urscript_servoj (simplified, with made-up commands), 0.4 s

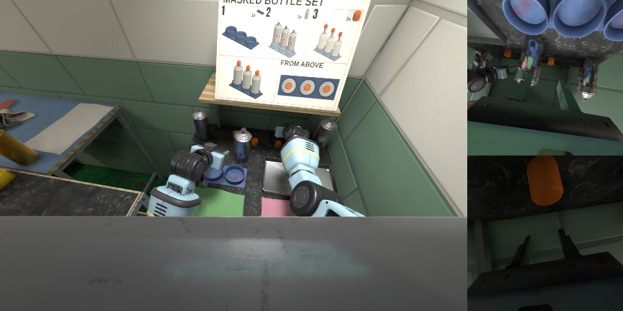R joints 50 -10 24 46 -4 -30 -23, 722 -249 70, 84 1 -55, -2 100 -1, 50. L joints 16 -3 -22 114 3 -69 -2, 489 54 160, 75 -33 -58, 41 91 1, 50. Torso joints 519. Base. Camera 84 0 638, 63 0 -78, 0 -100 0
right: servoj([0.8701, -0.1661, 0.4220, 0.8069, -0.0731, -0.5294, -0.4017])
right: rq_move(138)
left: servoj([0.2737, -0.0463, -0.3760, 1.9932, 0.0436, -1.2006, -0.0432])
left: rq_move(139)
set_torso([0.519])
set_base([0.000, 0.000, 0.0000])

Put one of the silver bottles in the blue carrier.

right: servoj([0.8693, -0.1662, 0.4217, 0.8086, -0.0720, -0.5303, -0.4026])
left: servoj([0.4295, -0.0617, -0.4140, 1.8349, 0.2356, -1.0255, -0.1424])
